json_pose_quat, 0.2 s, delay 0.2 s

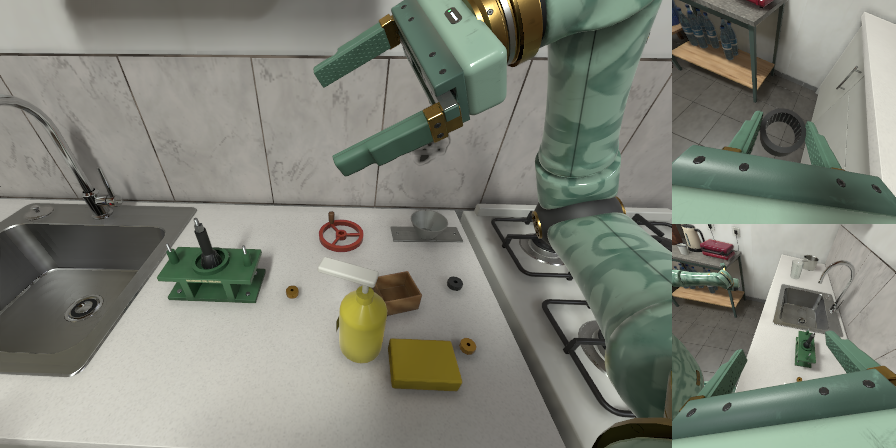R 377 -168 1317, 43 76 -49, 89 -28 35, 110. L 384 591 972, 25 77 -59, 95 -30 1, 58. Base. Head -28 38. Camera 137 -40 1401, 70 -37 -62, -46 -89 0
{"right": {"position": [0.377, -0.168, 1.317], "rotation": [0.160, -0.638, -0.579, -0.481], "gripper": 0.110}, "left": {"position": [0.384, 0.591, 0.972], "rotation": [0.263, -0.718, -0.528, -0.369], "gripper": 0.058}, "base": [0.000, 0.000, 0.000], "head": [-0.482, 0.665]}

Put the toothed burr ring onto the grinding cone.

{"left": {"position": [0.427, 0.504, 0.994], "rotation": [0.213, -0.781, -0.431, -0.398], "gripper": 0.048}}
